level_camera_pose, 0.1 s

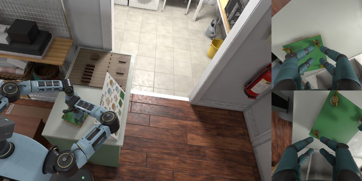R -288 1208 551, 0 100 -1, -13 1 99, 15, tips 18 -15 131, 19 16 131, -19 16 131, -19 -16 131. L -354 1207 674, 0 100 0, 61 0 79, 14, tips 19 15 131, 19 -16 131, -19 -15 131, -19 15 131. Base. Camera 2142, 8 83 56, 100 -9 0
R428802388500600499487501599015t500500500i500500500m500500500r500500500 L412802419500600500561500579014t500500500i500500500m500500500r500500500 B500500500

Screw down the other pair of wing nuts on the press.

R428803388500600500488500599015i500499499m500499499r500501499 L411802419500600500561500579014i500500499m500499499r500501499
